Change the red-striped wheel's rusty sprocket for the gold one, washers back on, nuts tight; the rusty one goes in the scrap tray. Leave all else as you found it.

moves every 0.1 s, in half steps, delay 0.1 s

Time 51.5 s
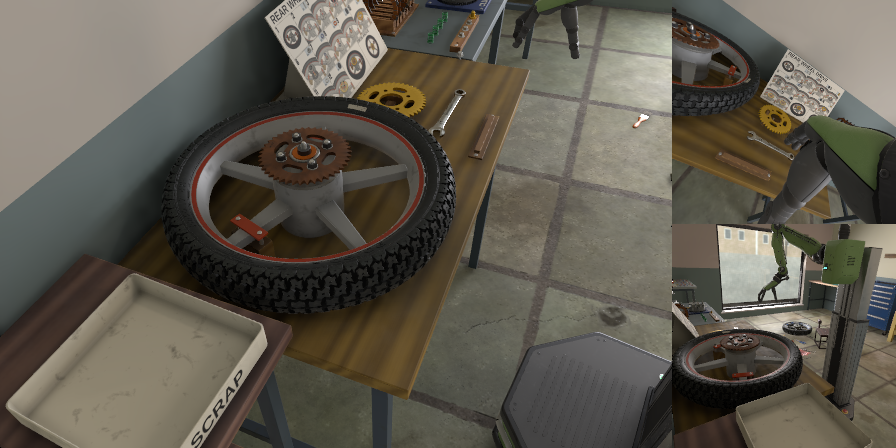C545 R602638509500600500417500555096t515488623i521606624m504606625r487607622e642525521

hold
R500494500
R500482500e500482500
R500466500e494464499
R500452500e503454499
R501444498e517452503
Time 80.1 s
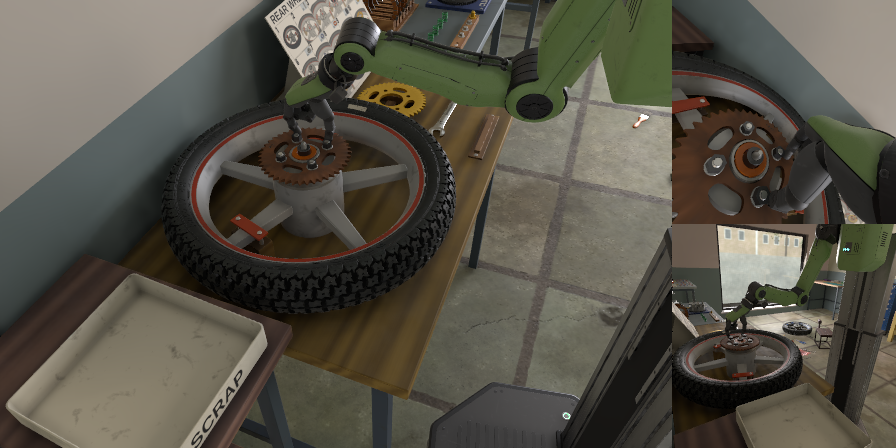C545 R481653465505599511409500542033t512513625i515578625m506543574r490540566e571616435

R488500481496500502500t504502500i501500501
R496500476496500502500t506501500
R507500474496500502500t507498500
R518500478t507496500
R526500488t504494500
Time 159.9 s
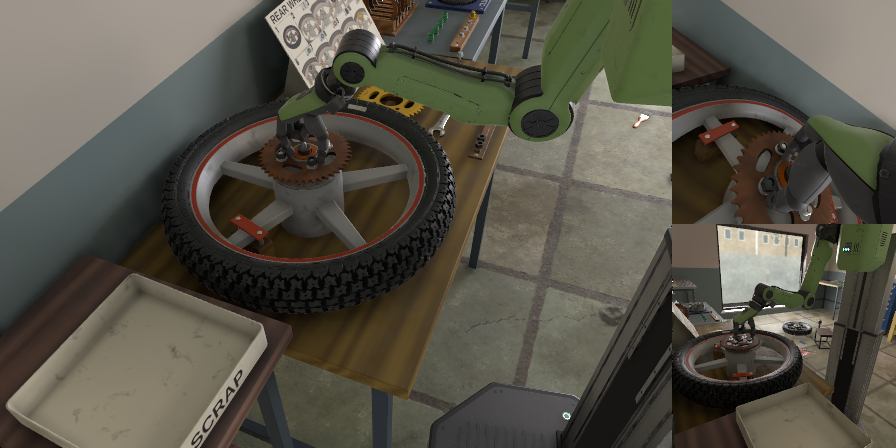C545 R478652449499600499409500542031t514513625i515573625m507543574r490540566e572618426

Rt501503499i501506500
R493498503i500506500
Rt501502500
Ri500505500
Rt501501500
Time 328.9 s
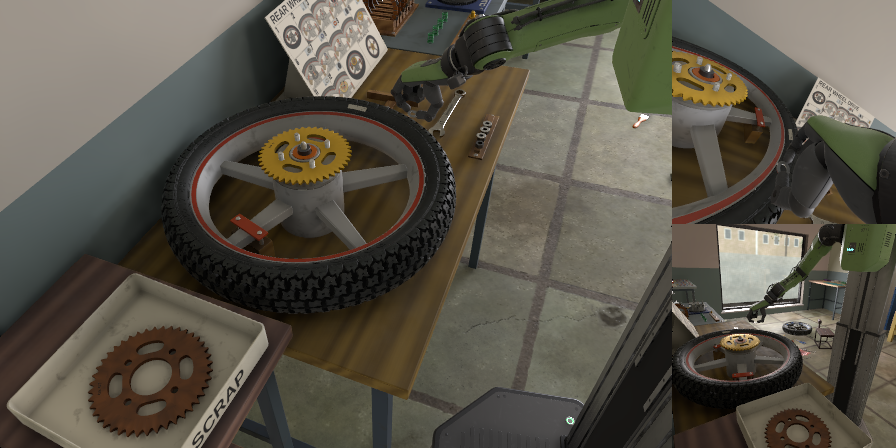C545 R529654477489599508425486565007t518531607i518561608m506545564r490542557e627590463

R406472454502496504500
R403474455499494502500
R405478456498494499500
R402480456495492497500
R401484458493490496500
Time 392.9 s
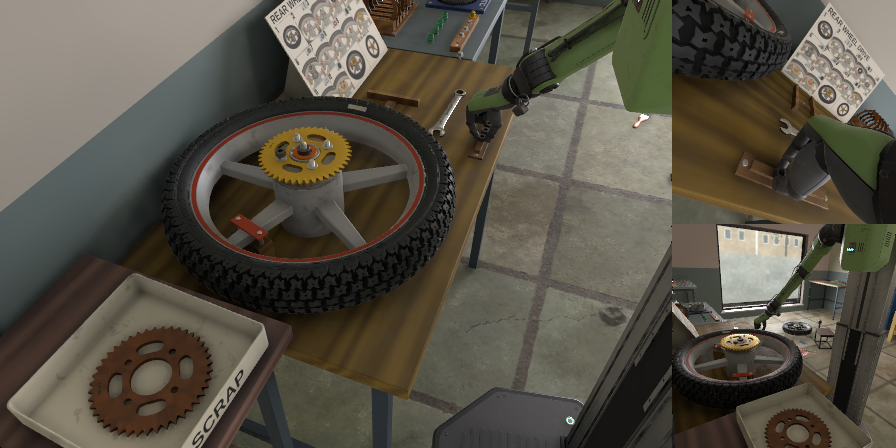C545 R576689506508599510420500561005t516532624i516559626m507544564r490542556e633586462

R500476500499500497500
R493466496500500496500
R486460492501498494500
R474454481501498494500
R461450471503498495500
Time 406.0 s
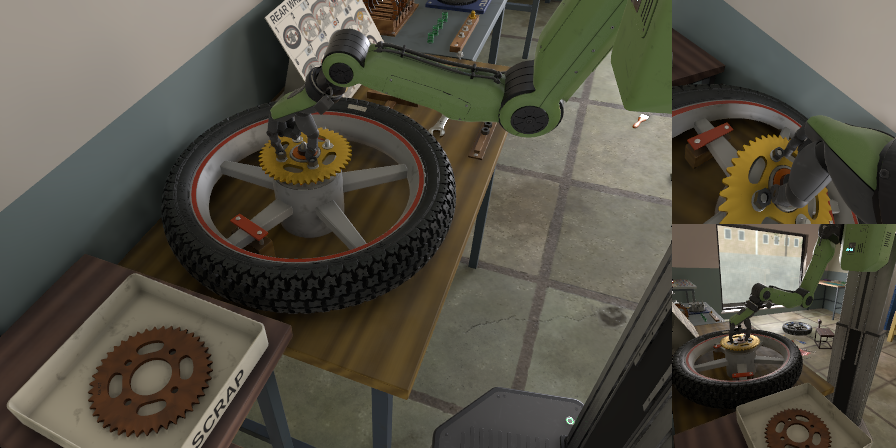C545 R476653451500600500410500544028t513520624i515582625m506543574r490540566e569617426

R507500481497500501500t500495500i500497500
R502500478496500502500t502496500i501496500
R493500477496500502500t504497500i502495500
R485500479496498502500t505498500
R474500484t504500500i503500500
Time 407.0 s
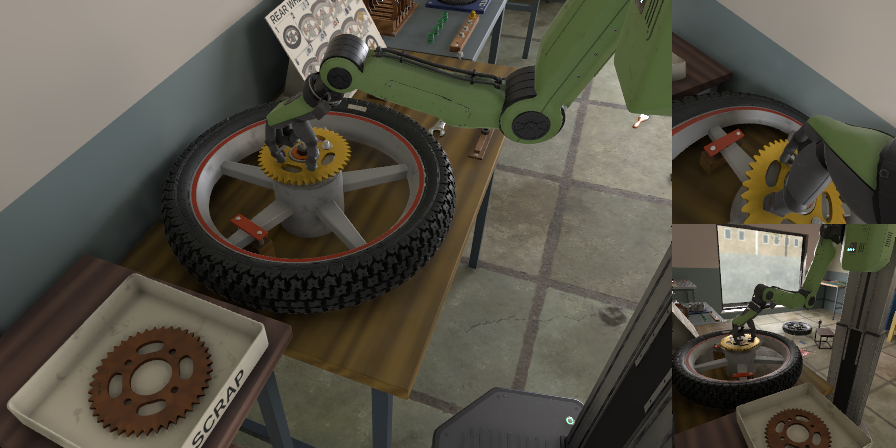C545 R473652445499600497410500544033t518509625i518571625m506543574r490540566e567617423

R504502528504500498500t495509499i498510500
R515502526504500498500t493506499i498506499
R524502515503500499500t492501500i498500500
R525500501t494497500i499496500
R519498488t497495500i500495500
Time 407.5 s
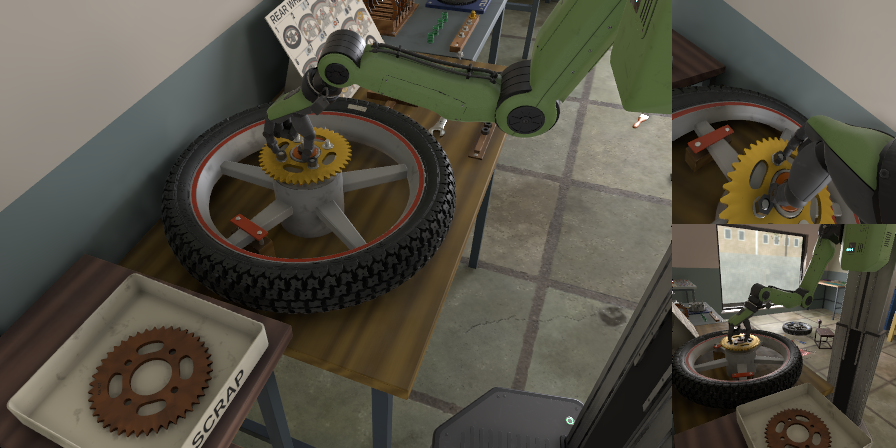C545 R474653451500600500410500544027t515522624i515584625m506543574r490540566e568616426

R515500483t499494500
R509500482497500501500t501494501
R502500478496500502500t503495501i501496500
R493500477496498502500t504497500
R483500478496498502500t504498500i502496500
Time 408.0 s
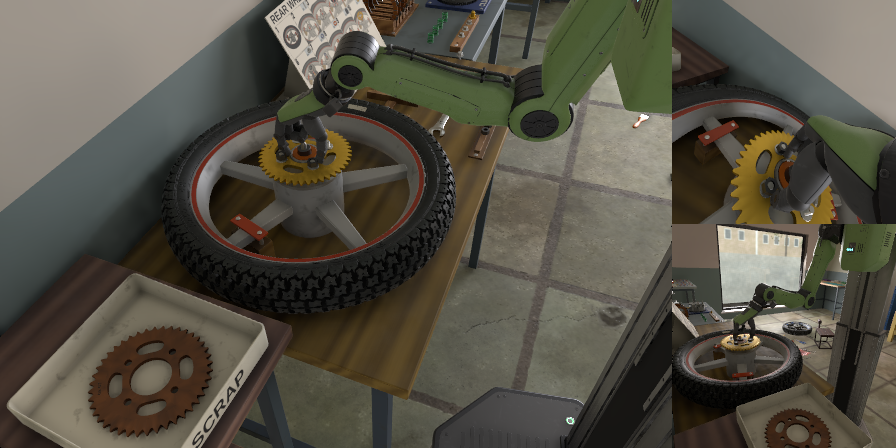C545 R478652448499600499410500544032t511515624i513581625m506543574r490540566e572618425

R473498486t504500500
R469500497t503501500i501503501
R470500507500500500500t504503500i501506501
R472500515t503506500i500509501
R477500526503500499500t501508500i500512501
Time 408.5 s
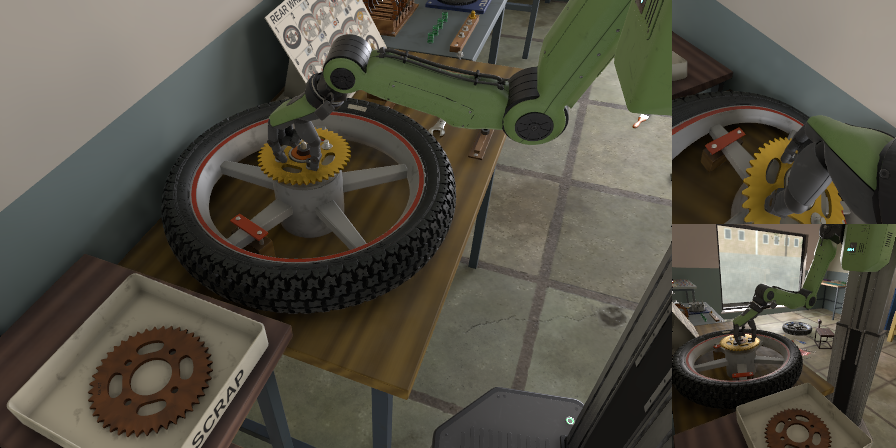C545 R474652445499600497410500544033t517508624i517570625m506543574r490540566e567617423

R484502533504500498500t498509500i498513501
R501502536507500497500t496508500i498510500
R518500532507500497500t494504500i498502500
R531496522507500497500t497500500i499497500
R536498510t496499500i500495500
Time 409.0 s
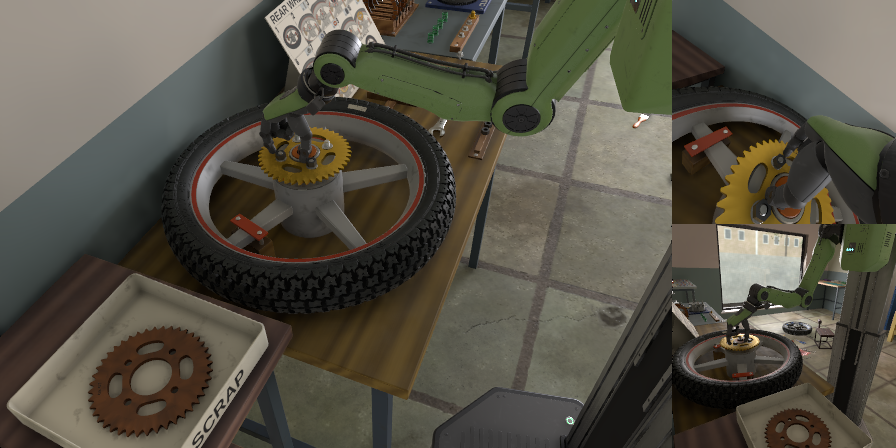C545 R473652452501600501410500544031t517518625i515583626m506543574r490540566e567616427

R524498503503500499500t498497500
hold
Rt500498500
hold
hold
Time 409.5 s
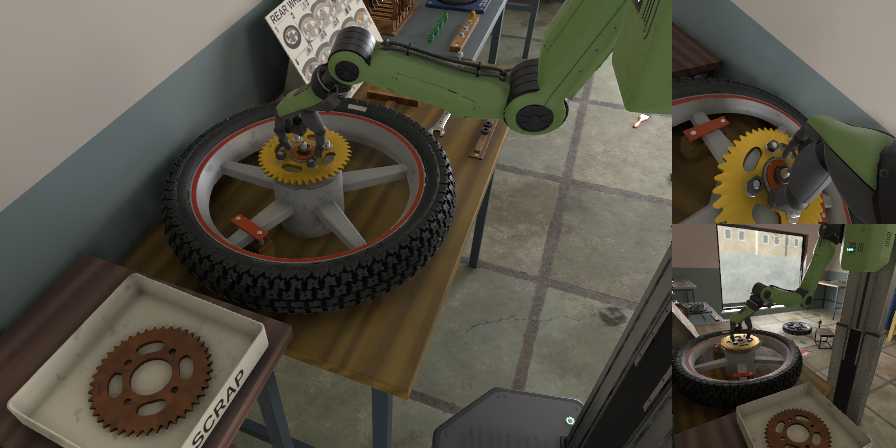C545 R478652453501600503410500544031t515515624i515579626m506543574r490540566e570617428

hold
R495500490497500501500
R491502480496500502500
R498502477496500502500
R508502479497500501500
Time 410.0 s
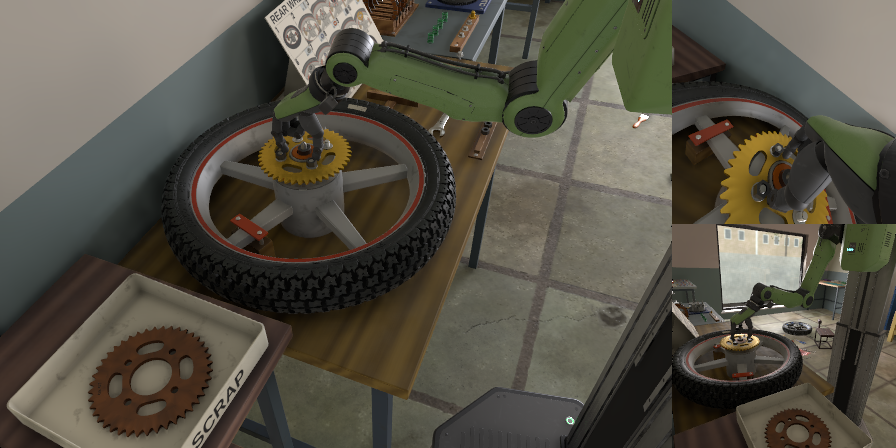C545 R477652451501600501410500544031t514515624i515579626m506543574r490540566e570617427

R509500477496500502500
R500500477496500502500t502500500
R490500478496500502500
R482500480496500502500
R475500487t503501500
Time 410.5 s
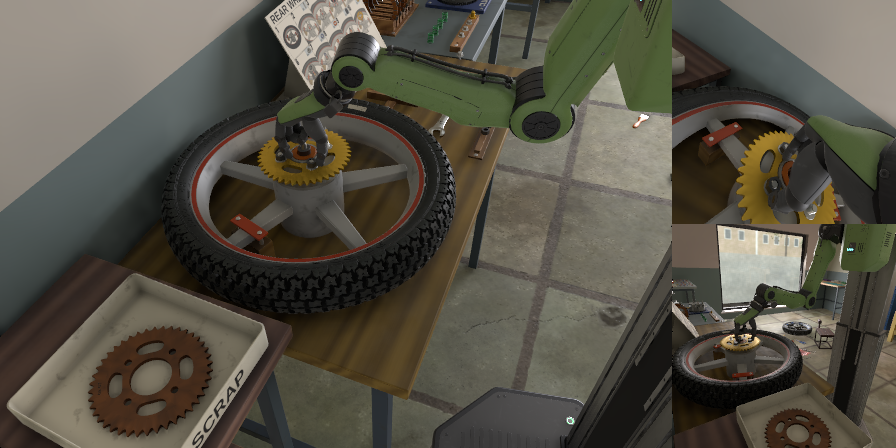C545 R478652446499600498410500544031t513513624i514575625m506543574r490540566e571618424

R472502497t504503500i501505500
R470502507t504505500i500507500
R470500514501500498500t503507500i500510501
R475500525503500499500t501509500i499513501
R487502532506500499500t498508499i498512500
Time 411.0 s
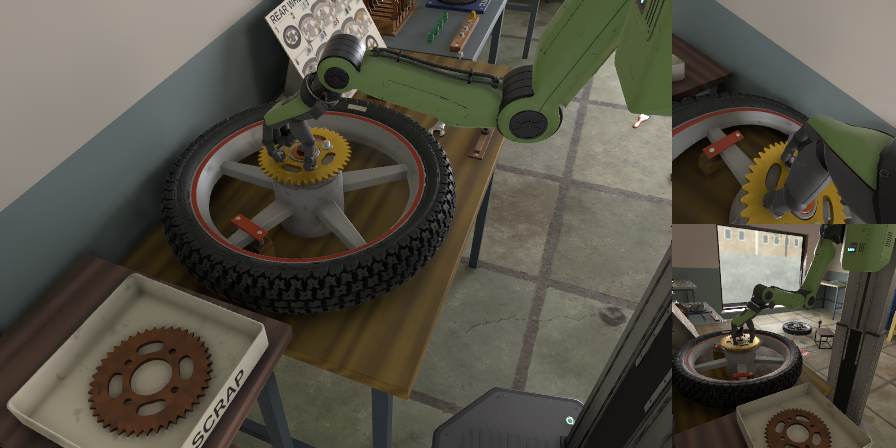C545 R472652446499600497410500544032t519512625i517576625m506543574r490540566e566617423

R505502534507500497500
R518498528507500497500t497499500i499498500
R530496516507500497500t498497500i500495500
R535498508
R525498506503500499500t499498500
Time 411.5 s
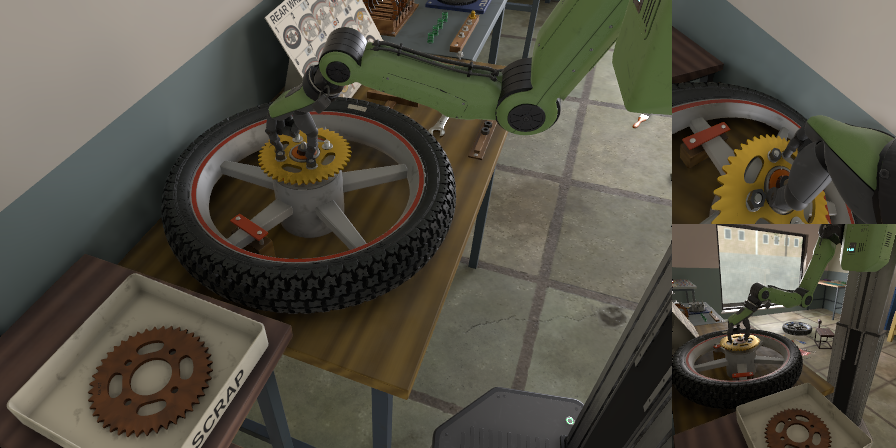C545 R475652453501600502410500544031t516516624i515580625m506543574r490540566e567616427

hold
R500500500
hold
hold
hold
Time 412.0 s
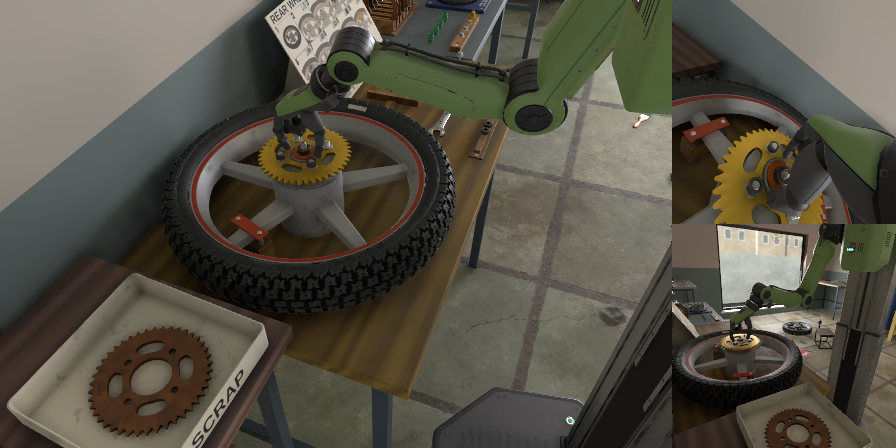C545 R477652453501600503410500544031t515515624i515579625m506543574r490540566e570617428

R497500501t500497500i500503500
R494500501t500495500i500504500
R493500503t500495500i500505500
R493500503
R493500503t500495500i500505500
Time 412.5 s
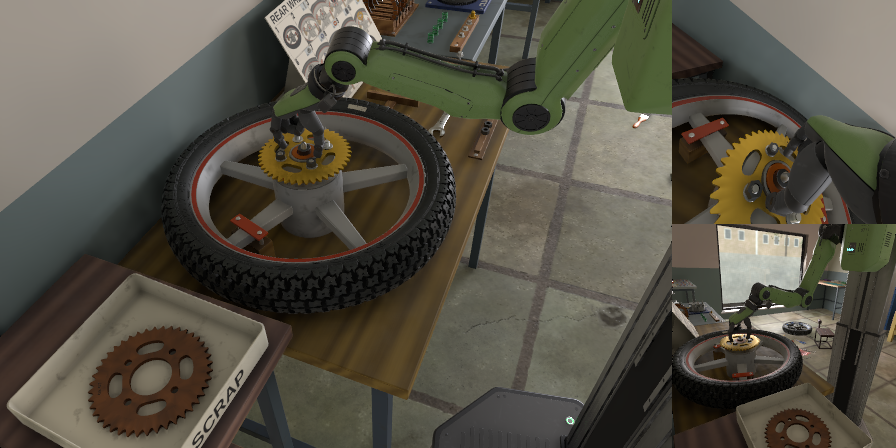C545 R476652454501600503410500544039t515510624i515584625m506543574r490540566e569616428

R493500503t500497500i500503500
R493500503t500494500i500506500
R493498503501500498500t500497500i500502500
R493498503t500493500i500506500
R493500500500500500500t500495500
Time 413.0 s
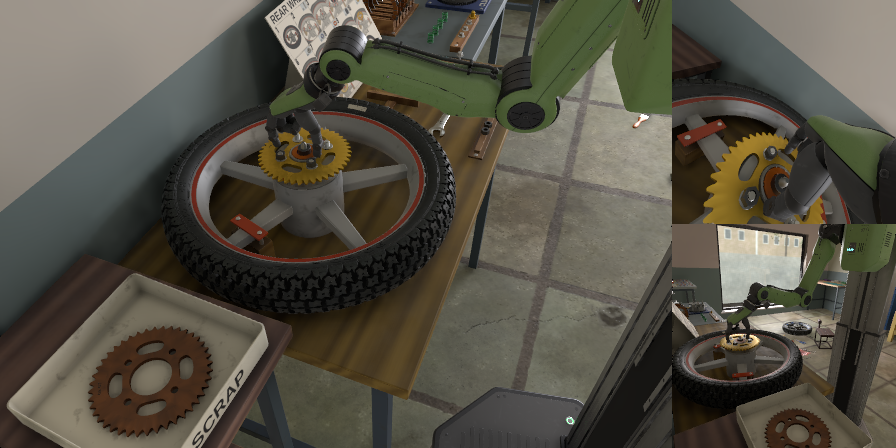C545 R474652455502600503410500544048t515503624i515590625m506543574r490540566e567615429

R492502490497500501500
R493502481496500502500
R501502479496500502500
R511502479496500502500
R509500477496500502500
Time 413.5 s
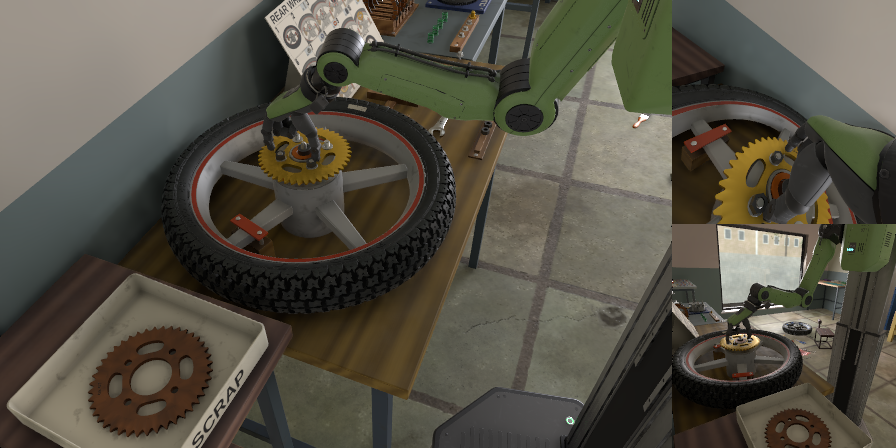C545 R474653451501600501410500544052t512501624i515593625m506543574r490540566e567616426

R502498478496500502500
R491500480496500502500t504499500
R485500486496500502500
R480500495497502501500t505502501
R476498501
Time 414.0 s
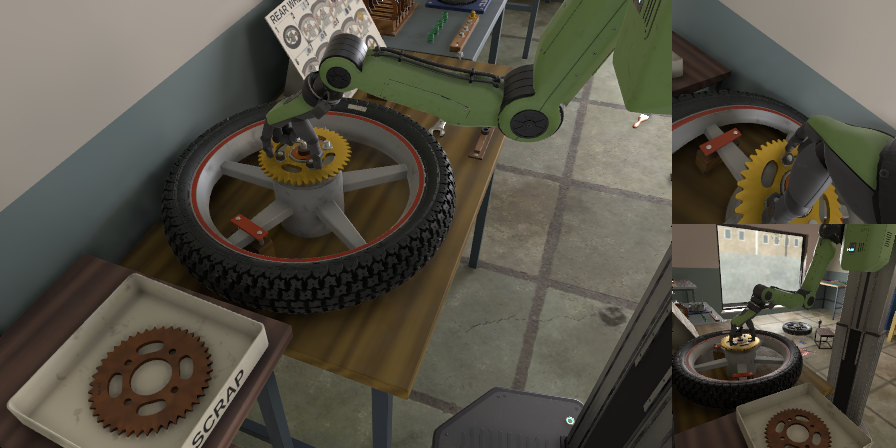C545 R473653446499600498410500543057t514497624i515594625m506543574r490540566e567617424

R476498509t503505501
R482500515503500499500t501507501
R487498520t498508501
R495498523504500498500t496508501
R506500520504500498500t494505500
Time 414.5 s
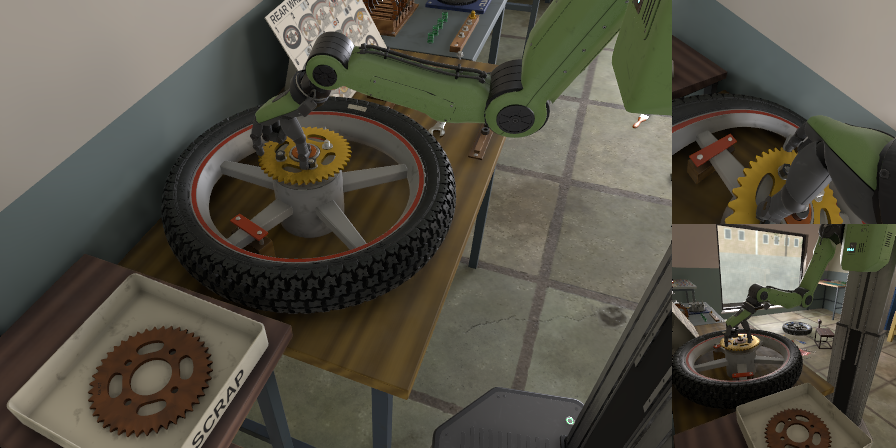C545 R468652449499600498410500544053t522501625i515594625m506543574r490540566e562615425

R514502516506498499500t492502500
R521502508t492499500
R523500500t494496500
R522500490t497494499
R518500485498500499500t499493499
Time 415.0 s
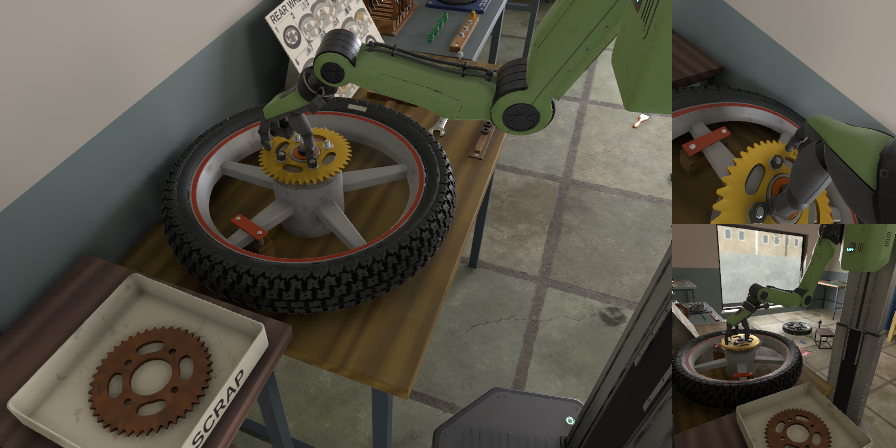C545 R472652452500600501410500544047t511507625i515594625m506543574r490540566e565615427

R512500481497500501500t502492499
R501498479496500502500t504494499
R493500481496500502500t506495500
R485500486496502502500t507498500
R480498495t507501501
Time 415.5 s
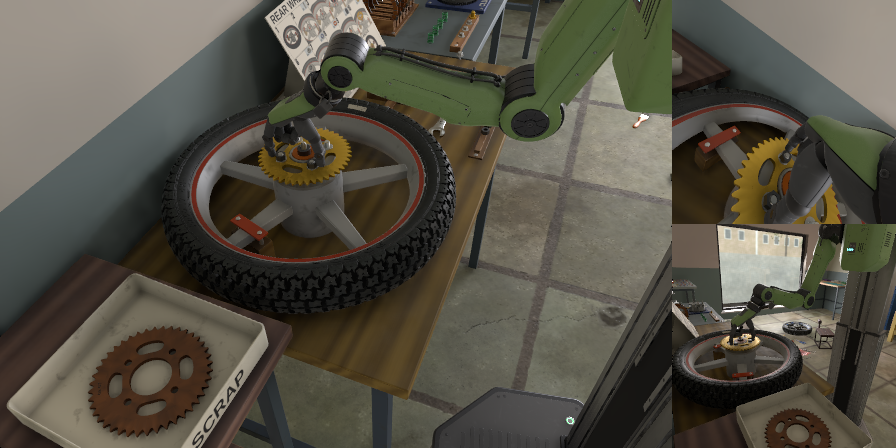C545 R474653447499600498410500543058t512495623i515594625m506543574r490540566e568617424

R478498501t504504501
R478498510500500500500t503505501
R481500516501500498500t501507501
R487498520503500499500t499508501
R496500521506500499500t495509501
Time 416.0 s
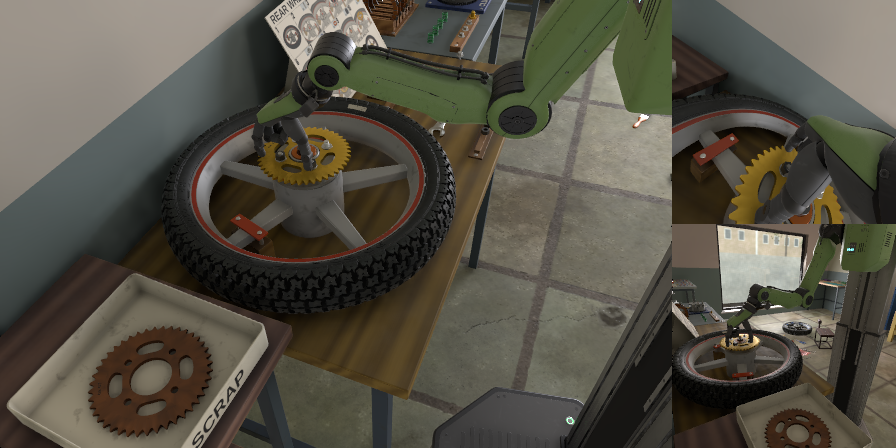C545 R469652448499600497410501544058t521496624i515594625m506543574r490540566e563615424

R505500519t494507501
R514500516504498498500t492503500
R521502508504498498500t493500500
R524502499
R522500490500500500500t497495499
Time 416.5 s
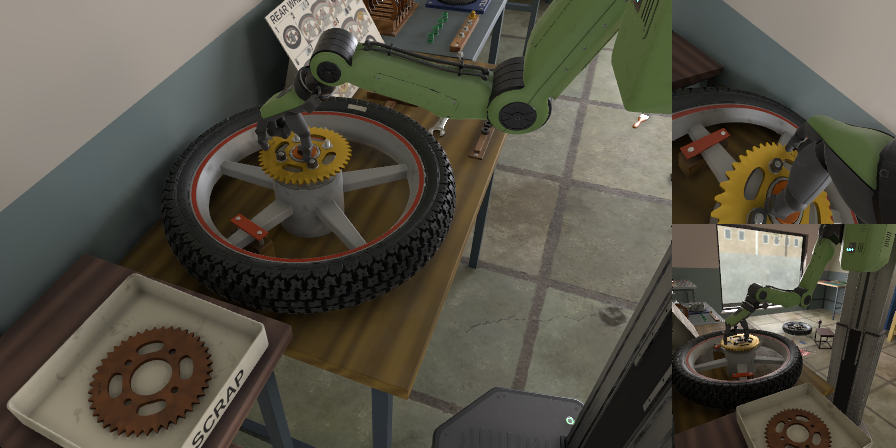C545 R471652452501600501410500544046t514507625i515594625m506543574r490540566e564615427

R518500485t499492499
R512500481497500501500t501491499
R504500479496500502500t504491499
R494500480496500502500t506492500
R486500484496502502500t508495500
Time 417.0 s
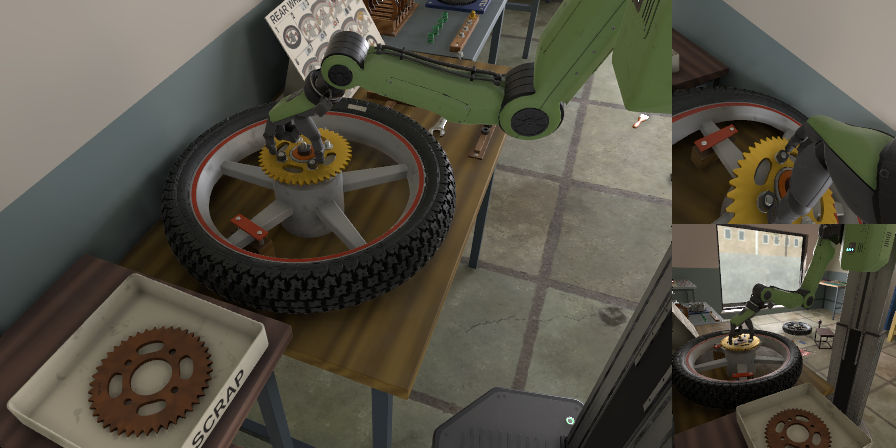C545 R474653448500600499410500543055t509499623i515594625m506543574r490540566e568617425

R479498492t508499501
R477498500497500501500t505502501
R474498508500500500500t504504501
R477500514t501507501
R485500521503500499500t499507501
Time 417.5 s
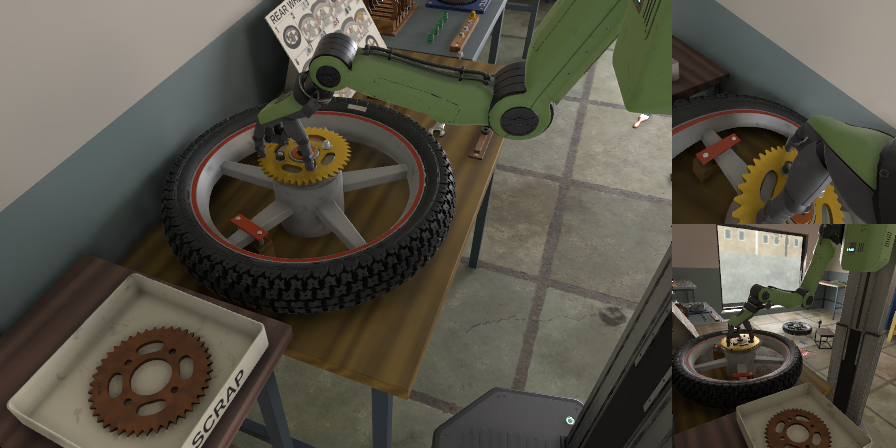C545 R468652448499600497410500544059t521495624i515594625m506543574r490540566e562615424

R493500526506500499500t496507501
R504500528507500497500t494506500
R516500527507500497500t493503500
R529500518507500497500t497499500
R535498508
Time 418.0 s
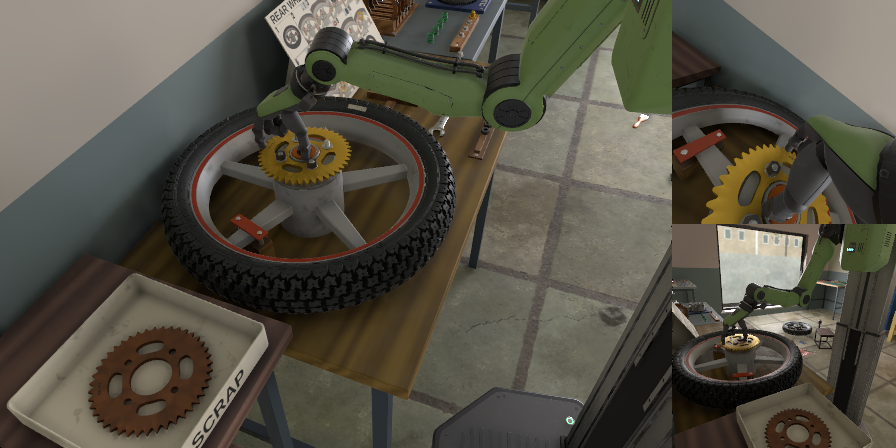C545 R470652454501600501410500544052t516502625i515594625m506543574r490540566e562614428

R527498502504500498500
hold
hold
R498502499500500500500
Rt500503499i500497500
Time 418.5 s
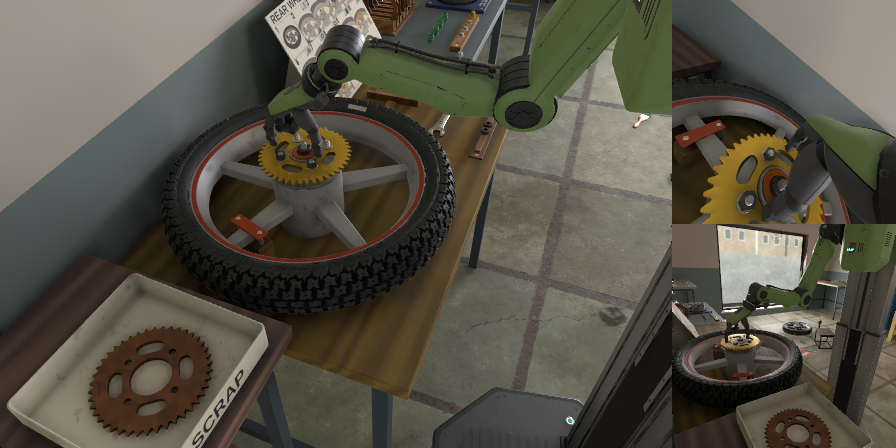C545 R474652455502600503410501544054t515500625i515594625m506543574r490540566e566615429

R504498498t500504500i500493501
R507498497t501517500i501480500m500500497r500500497
R507500497t500502500i500498500m500501500r500501500
R506500499t501514499i501488499m500500499r500500499
R506500499t500498500i500505500m500500502r500500502
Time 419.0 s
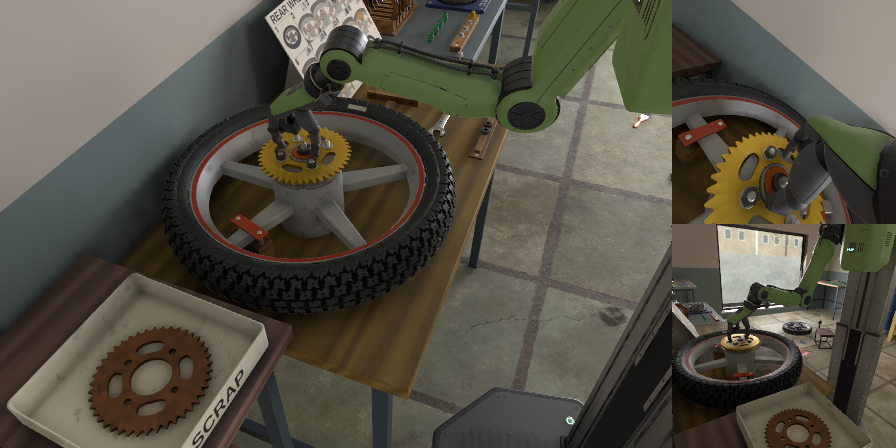C545 R475652454502600503410500544038t515510625i515582626m506544573r490540565e567616428

R507500497t500501500i500499500
R506500494r500500501
R506500494t500503500i500497500
R507500497t500510499i500490499m500500499r500500499
R505500496499500502500t500503500i500498500m500501500r500500499
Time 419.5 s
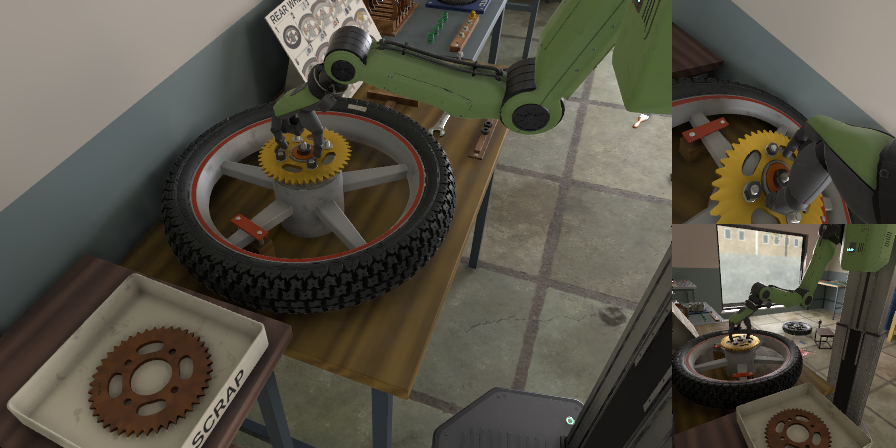C545 R477652453502600503410500544031t515515624i515578625m506543574r490540566e569616428

R498502487t500514498i501487498m500500499r500500499
R494502480496500502500t500497500i500504500m500500501r500500501
R498502477494500501500r500500501
R506500478496500502500
R508500479496500502500t501495500
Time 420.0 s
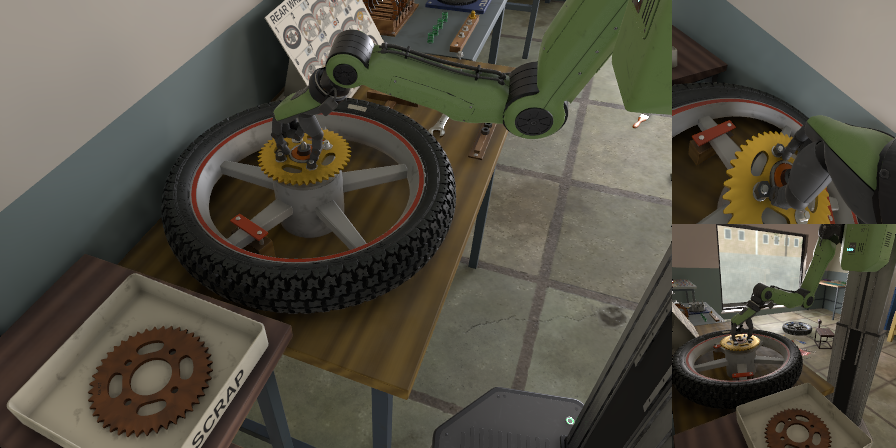C545 R477652449500600500410500544029t513517624i515579625m506544574r490540566e571617426

R502500478496500502500t502496501
R494500475494500501500t504496501
R487500475t504498501
R482500480496498502500i502502501
R487500483t502501500i501504501
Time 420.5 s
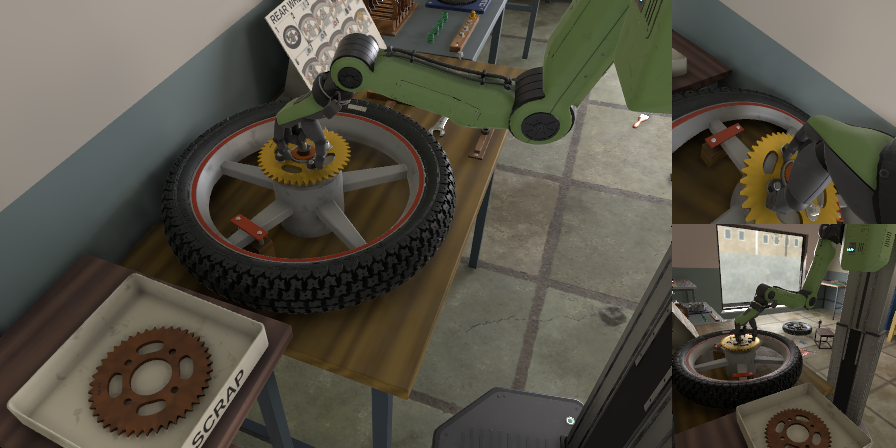C545 R477652445499600497410500544033t515512625i515575625m506543574r490540566e571618423

R502502489497500501500t500502500i500505501
R515500495t499502499
R523500505503500499500i499500500
R522498514506500499500t499501500
R513500525507500497500
